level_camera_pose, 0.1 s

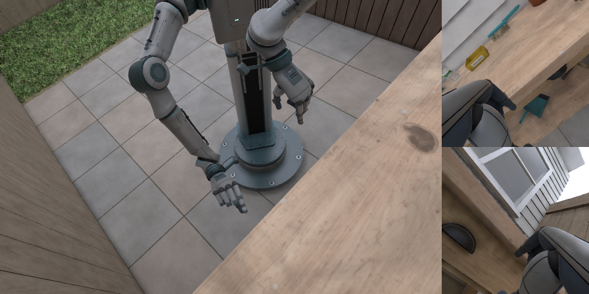R -66 753 284, 41 41 -81, 20 -91 -36, 36, tips 15 10 122, 15 85 123, 6 36 87, -8 32 78, -18 32 70. L 89 566 473, -4 100 4, -67 -6 74, 35, tips 15 -10 122, 15 -85 123, 6 -36 87, -9 -31 78, -18 -33 70. Camera 799, -14 82 56, 99 17 0
R483688321541541419520409464036t500500500i500500500m500500500r500500500l500500500 L522641368496600504433494574035t500500500i500500500m500500500r500500500l500500500

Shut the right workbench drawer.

done
